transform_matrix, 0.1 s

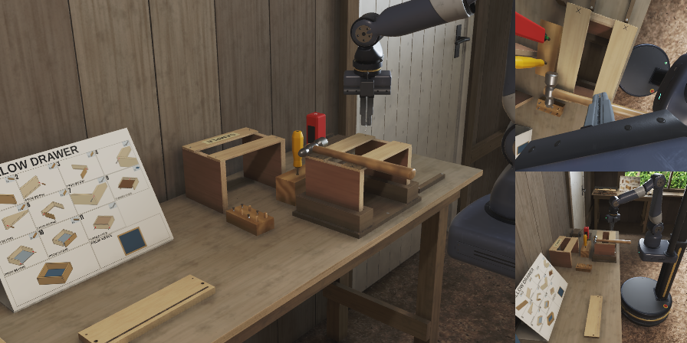R 432 85 268, 5 -8 -100, -83 -56 1, 2. Base. Camera -401 1343 714, 65 -67 -36, -73 -68 -3
matrix: 0.555 -0.830 0.045 0.432 -0.827 -0.557 -0.078 0.085 0.090 0.006 -0.996 0.268; gripper: 0.002
base: 0.000 0.000 0.000

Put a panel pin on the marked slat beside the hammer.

matrix: 0.452 -0.889 0.078 0.431 -0.871 -0.458 -0.178 0.103 0.194 0.013 -0.981 0.264; gripper: 0.000
